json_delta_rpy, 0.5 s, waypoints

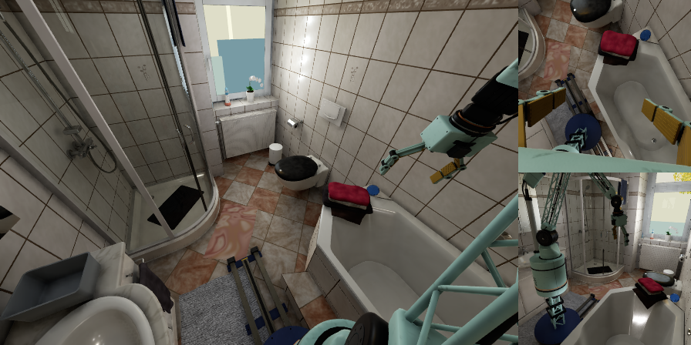R 519 -405 628, 21 2 -98, -26 -96 -8, 176. Base. Camera 64 203 1082, 75 -6 -65, -8 -100 0

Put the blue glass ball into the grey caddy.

{"arm": {"position": {"x": 0.0, "y": -0.1, "z": 0.0}, "rotation": {"roll": -0.3, "pitch": 0.1, "yaw": -0.1}}, "base": {"forward": 89.5, "left": 32.0, "turn_left": -5.0}}
